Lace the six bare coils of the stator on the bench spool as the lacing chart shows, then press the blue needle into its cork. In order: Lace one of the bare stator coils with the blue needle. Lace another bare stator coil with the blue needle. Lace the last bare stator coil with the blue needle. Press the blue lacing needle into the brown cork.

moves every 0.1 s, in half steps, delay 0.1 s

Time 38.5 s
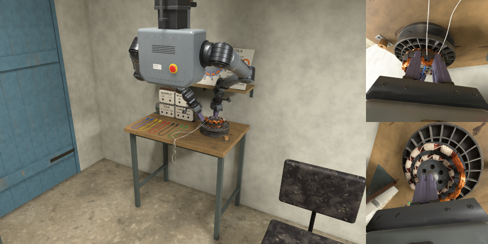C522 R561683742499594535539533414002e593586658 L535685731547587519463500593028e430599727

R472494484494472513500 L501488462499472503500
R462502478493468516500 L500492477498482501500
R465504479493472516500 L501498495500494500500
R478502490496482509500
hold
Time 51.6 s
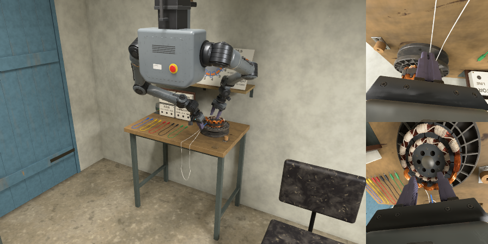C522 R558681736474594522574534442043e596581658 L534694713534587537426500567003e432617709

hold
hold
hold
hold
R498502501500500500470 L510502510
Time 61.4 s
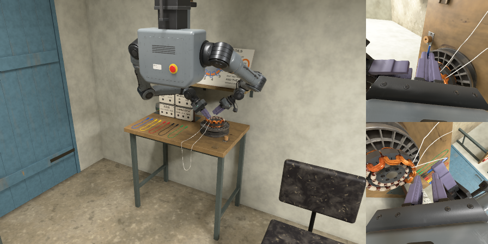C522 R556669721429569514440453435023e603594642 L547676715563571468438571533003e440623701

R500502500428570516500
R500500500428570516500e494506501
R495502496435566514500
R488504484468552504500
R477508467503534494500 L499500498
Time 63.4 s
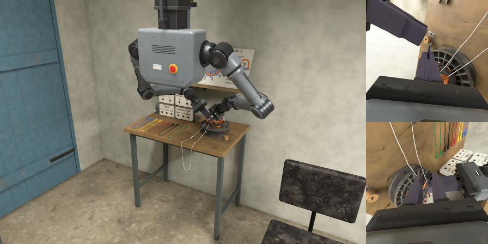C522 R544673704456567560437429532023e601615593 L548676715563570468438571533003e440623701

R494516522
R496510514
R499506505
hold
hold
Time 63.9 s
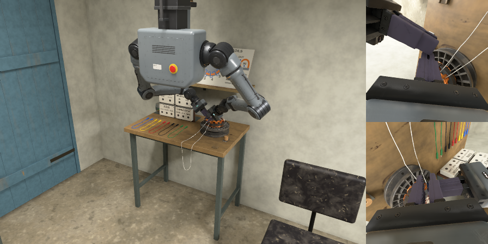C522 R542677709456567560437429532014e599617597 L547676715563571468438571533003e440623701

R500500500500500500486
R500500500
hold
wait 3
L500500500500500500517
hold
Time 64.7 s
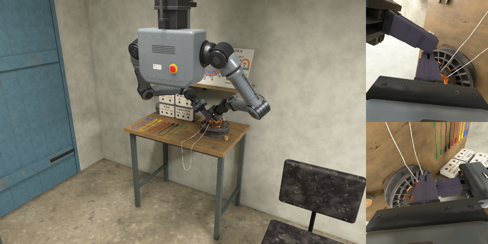C522 R542677709456566560437429532003e599617597 L547676715563570468438571533003e440623701

R500500500
hold
hold
hold
R498500497 L497496502
R486498471e506494478 L486484508
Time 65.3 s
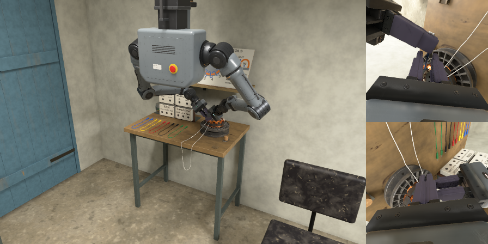C522 R542677709456567560437429532003e599617597 L547676715563571468438571533020e440623701

R470498443e507492457 L473472513
R465500430 L469466513
R464502426498500501500 L469468515503504498500e469484522
R463506420492500498500 L483480510527530487500e470476533
R461510412484500496500 L495494503549556477500
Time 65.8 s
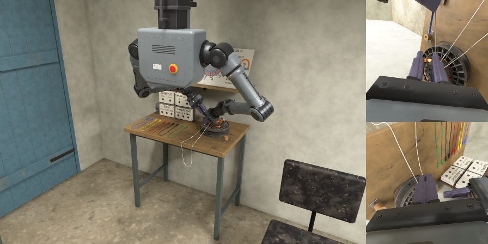C522 R534677692456568559437430533003e599615586 L540668718563571468441571539020e434621704

R460512406478500494500 L501498497558566472500
R459514404475500493500 L502500499560566468500
R456514403475502493500 L498500501560568468500
R456514403476502495500 L498500501561568470500
R458514402476500495500e491498473 L500500500561568470500
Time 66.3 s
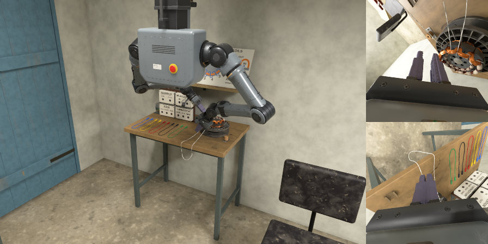C522 R522680666461581544434442547003e598614575 L540668718563571468502540592020e430616711

R460514401475500493500e491498475 L502500499561568470500e494490513
R460512401475500493500e485500474 L501498502561566470500
R458510402476500495500e481502471 L500500500559566471500
R456508403478500494500e480500470 L498500501561568470500
R458508402479500496500e482498469 L500500500561568470500
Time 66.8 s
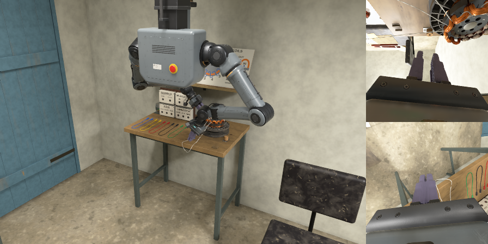C522 R510684638466591525431458559003e594614567 L540668718563571468563477574020e428611715

R457504400480498502500e487494469 L499500498561568470500
R457502400482496505500e492490470 L499500498560568468500
R456500403482496505500e492488470 L501500502560568468500
R454498404485496506500e490488471 L502502503557562474524
R455496401485494506500e491488473 L512510514539538492500
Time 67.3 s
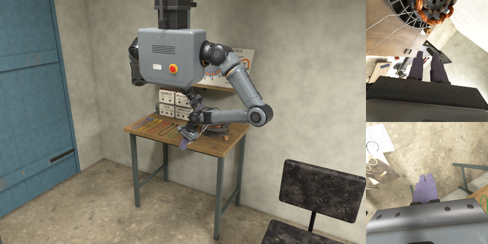C522 R498684611463593507431467564003e590612558 L540668718563571468574433498020e426606720

R457496400483494507500e491488475 L524520526522510510500
R458496402483496507500e488490475 L531524530515498519500
R456496403485496506500e486492476 L531524533512496521500
R453494402485496506500e483494478 L530524531512496521500
R453494402483494507500e481494479 L530524531514498520500
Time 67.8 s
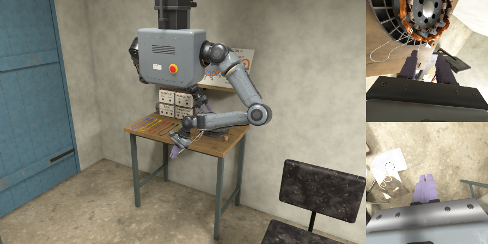C522 R485683583457590492429472565003e588609551 L547674726552583477580444478044e439603725

R456494403482494505500e479496480 L530524531514498520500
R456494403484494504500e479496480 L530524531514496520500
R456494403489494504500e477498481 L530524531514496520500
R456496403494494501500e474502483 L527520531513496518500
R459496404496492500500e468504484 L515510519509498511500
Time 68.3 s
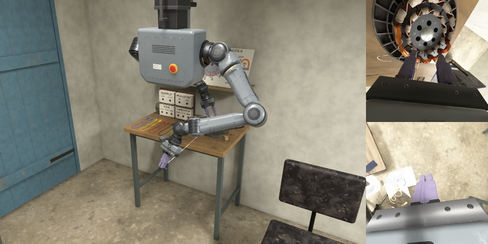C522 R472682556454586477427478565003e581607545 L556681735536593490589463475044e459599725

R457496405496492500500e462504482 L503504505
R455496406497492499500e458504483
R457494405497492499500e455504482
R460494406495492499500e453502483
R458496406495492499500e451502482
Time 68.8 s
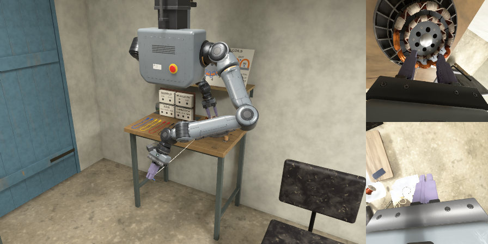C522 R460681530456585471422480559003e571609540 L557682736533594492591466474044e465597724

R455496406496492500500e448498481
R457494405496492500500e446496482
R459494404496492500500e444494483
R458496407496492500500e442492483
R458494407496492500500e437488483
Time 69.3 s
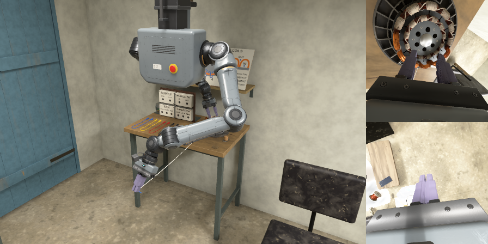C522 R448680503459584464418483554003e556608536 L557682736533594492591466474044e465597724

R460494410496494500500e436486486
R469496435497496499500e450488489
R484498463497496499500
R493498483
hold
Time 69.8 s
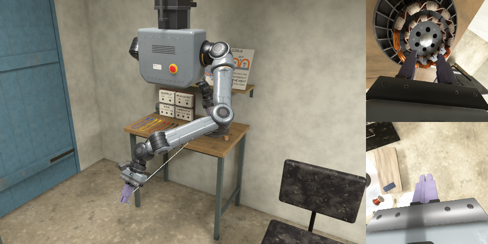C522 R440679486461583460415485550003e541605532 L557681736533594492591466474044e465597724

hold
R500498496
hold
hold
L498500497
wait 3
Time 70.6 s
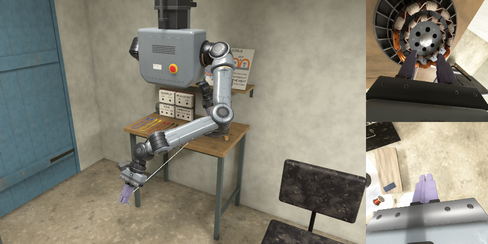C522 R440679486461583460415485551003e541605532 L557681736533594492591466474044e464597724

R519502537501502502500
R540504578503506501500
R553510596504508500500e575516519
R551508597504508500500e572516521
R548506597504508500500e566510520
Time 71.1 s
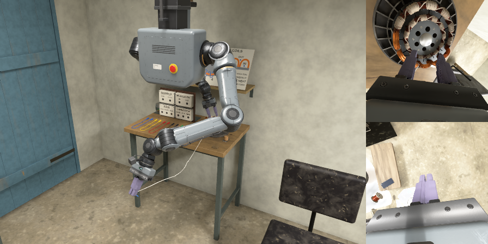C522 R449680502459584464417483554003e552607534 L557681736533594492591466474044e464597724

R548506597504508500500e564504519
R548508597504508500500e559500519
R548508597505508501500e557498518
R547508595505508501500e554496518
R547508595504510500500e550496520
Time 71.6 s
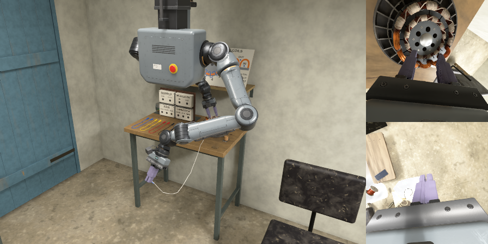C522 R462681529456585470422480559003e570608539 L557681736533594492591466474044e464597724

R547506595504508500500e548494519
R547506595504508500500e545492518
R548506592503508501500e541494520
R547506595505508501500e540494521
R548508597509506499500
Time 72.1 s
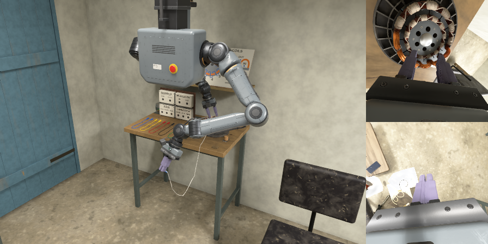C522 R476683555454586477427478564003e583606545 L557682736533594492591466474044e464597724

R549508594511506496500
R550508596513506495500
R549508598515506494500
R549508598517504493500e522504527
R548506597517504493500e524504530
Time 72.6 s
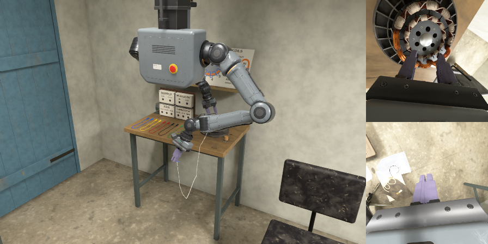C522 R491685585458590493429472565003e592606552 L557681736533594492591466474044e464597724

R548506597518504495500
R551508597518506495500
R551506597515506494500
R549506598515504494500
R549506598517504493500
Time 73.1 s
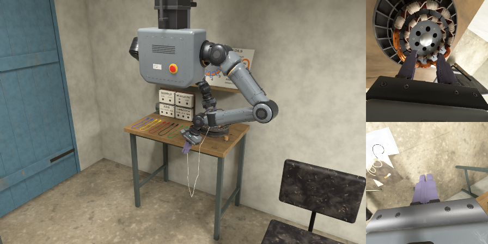C522 R504687609463593507430467564003e596607557 L557681736533594492591466474044e465597724

R551506597517504493500e514510533
R550506596516500488500e512514541
R553506596518494483500
R552506595518488478500
R554506594516484475500
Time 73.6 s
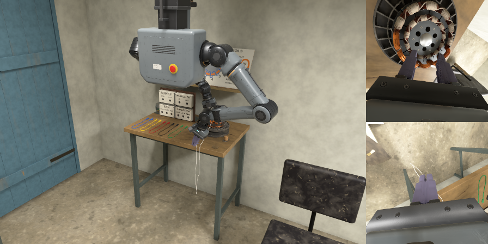C522 R519688636473594522425466557003e599610567 L557681736533594492591466474044e464597724

R552506595515482473500
R553506596516482472500e506514559
R552504595517484474500e511506560
R554504594517484474500e513502559
R554504594517482474500e514498561
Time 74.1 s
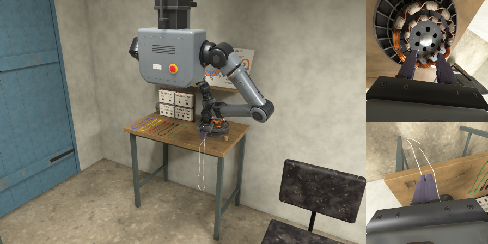C522 R534690663493594534410479539003e599615582 L557681736533594492591466474044e464597724

R552502595517482474500e513494564
R550502591516484472500e514490568
R545504587516486475500e511490567
R537506580512490484500e503496554
R527508572505494493500e491504540
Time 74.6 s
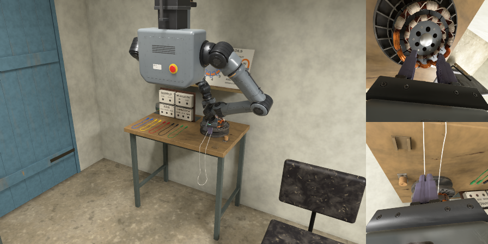C522 R548691688509588548403498522003e603613600 L557681736533594492591466474044e465597724

R520512567e481510536
R515514563
R509510543
R504504523
R501502509
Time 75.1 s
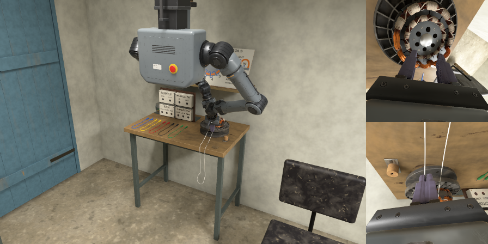C522 R552694704510587549402500521003e599615610 L557681736533594492591466474044e464597724

hold
hold
hold
hold
R503502514502500499500 L500504500500500500470
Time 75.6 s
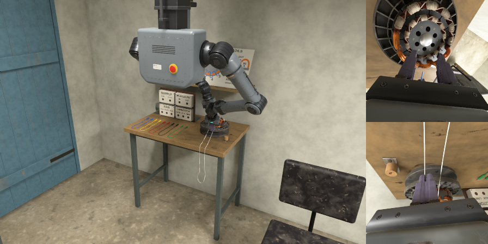C522 R552694704510587549402500521003e598616611 L557681736533594492591466474044e464597724

R508502530 L502506499
R508498534 L503506501
R505496529 L503506501
R506496527 L503508498
R504494528 L505512497
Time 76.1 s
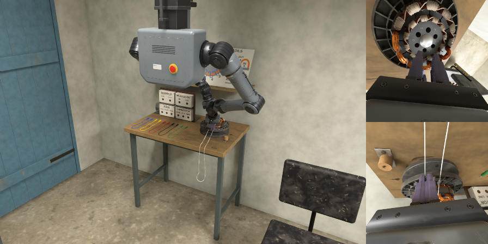C522 R554694712510586549402500521003e596616614 L557683736533594492591466474015e465598724

R506494527 L506516499
R507494528 L504518500
R506496527 L506518499
R505494525e496496521 L506518499
R503496517 L504512500
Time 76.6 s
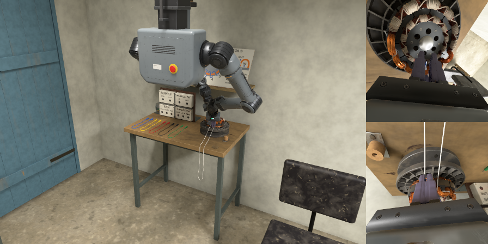C522 R555693719510586549402500521003e594617619 L559688735533594492591466474014e468599722

R501498509 L502506499
hold
hold
L502500499500500500486
hold
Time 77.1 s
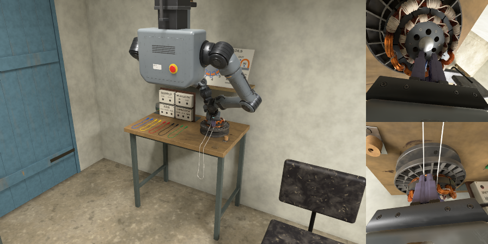C522 R556692721510586549402500521003e594616621 L559689735533594492591466474014e469599721

L500500500
hold
hold
hold
R500500500500500500511
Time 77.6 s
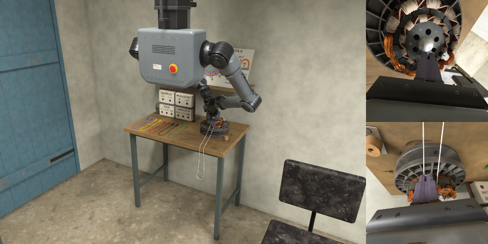C522 R556692721510586549402500521003e594616621 L559689735533594492591466474003e469599721

hold
hold
hold
hold
hold
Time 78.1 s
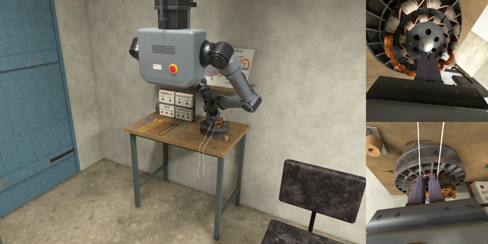C522 R556692721510586549402500521014e594616621 L559689735533594492591466474002e469599721

R499498498 L501498502
R499486489 L504492516506500499500
R499474482500500500514 L507486528514500497500
R499472478500498500500 L507482533516500496500
R503474477500494500500 L503478530512500498500
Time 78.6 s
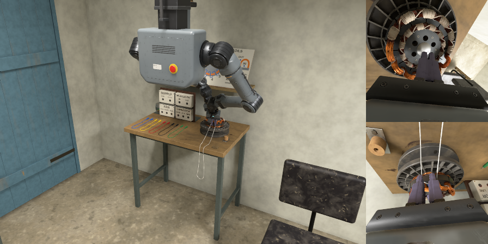C522 R555688718510586549402500520014e595616619 L560687739534594498590467472002e469598722

R510478478497484499500 L503470517506498499500
R520482479497474499500 L503466498500494500500
R523484480498468501500 L502480480494484501500
R523486480497470502500 L500496468487474501500
R514492488497482499500 L499504459482470501500
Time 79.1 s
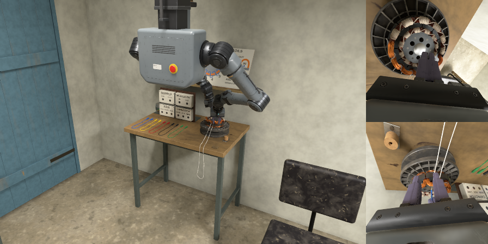C522 R560683711498587549400500497028e603611612 L561680738535594502593466483002e466598723

L500504461483470503500
R498500501 L500504477489482501500
hold
hold
hold
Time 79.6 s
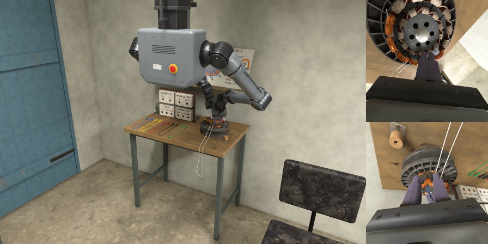C522 R561682711498588548400500494028e604610611 L561681733534594499594466499002e466601721

L499500498
hold
L500500500
hold
hold
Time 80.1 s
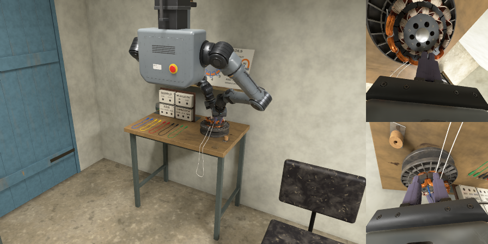C522 R561682711498588548400500494028e604610611 L561681733534594499594466499002e466601721

hold
R501502513498500501486
R502506527
R500506532500502500500
R502506527e493498527
